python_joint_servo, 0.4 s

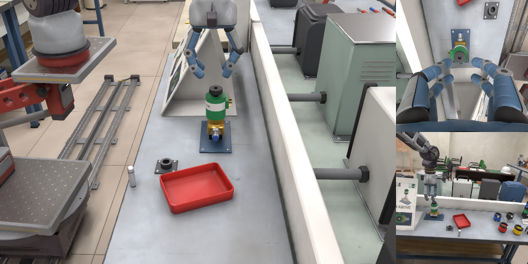R joints 32 31 92 0 56 142, 799 -313 163, 1 0 -100, -100 -10 -1, 36, tips 18 -26 147, 18 26 147, -18 26 147, -18 -26 147. Torso joints 370. Base. Camera 866 -1019 463, -12 83 -54, 99 13 -2
arm.servo_j([0.557, 0.549, 1.611, 0.000, 0.974, 2.485])
arm.gripper.move(0.036)
arm.move_thumb(0.018, -0.026, 0.147)
arm.move_index(0.018, 0.026, 0.147)
arm.move_middle(-0.018, 0.026, 0.147)
arm.move_ring(-0.018, -0.026, 0.147)
torso.move(0.370)
base.move(0.000, 0.000, 0.000)

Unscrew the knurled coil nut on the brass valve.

arm.servo_j([0.548, 0.562, 1.612, -0.003, 0.961, 2.572])
